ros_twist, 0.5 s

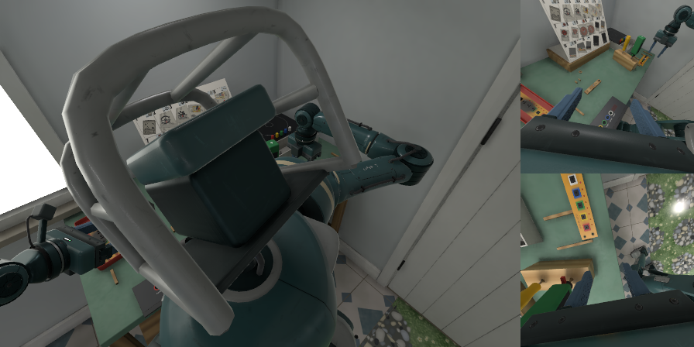R 132 -529 899, 1 0 -100, -93 38 -1, 55. L 376 -7 1025, 8 -86 -50, -100 -9 0, 86. Base. Camera -80 133 1488, 37 -65 -67, -88 -47 -3

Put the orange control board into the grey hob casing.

right_twist: {linear: {x: 0.000, y: 0.000, z: 0.000}, angular: {x: 0.00, y: 0.00, z: 0.00}}
right_gripper: {position: 0.055}
left_twist: {linear: {x: 0.000, y: 0.000, z: 0.000}, angular: {x: 0.00, y: 0.00, z: 0.00}}
left_gripper: {position: 0.086}
cmd_vel: {linear: {x: -0.016, y: -0.040}, angular: {z: -0.002}}
